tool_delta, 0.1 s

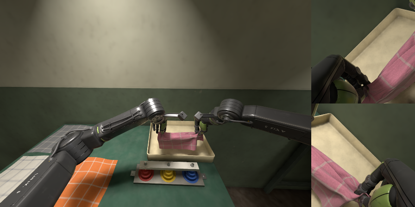R 218 370 411, -2 100 1, -17 -2 99, 0, tips 10 42 120, 21 48 125, 4 58 123, -12 49 122, -28 49 109. L 35 372 417, 1 100 0, -23 1 -97, 0, tips 16 -50 120, 23 -58 127, 4 -53 125, -12 -48 122, -28 -50 109. Base. Camera 1307, 0 44 90, 100 0 0

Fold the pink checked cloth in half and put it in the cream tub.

R499502516t509527485i497479489m500494497r500499499l501501500 L499495514t503475485i496528487m501510495r500500500l500499500 B500500500
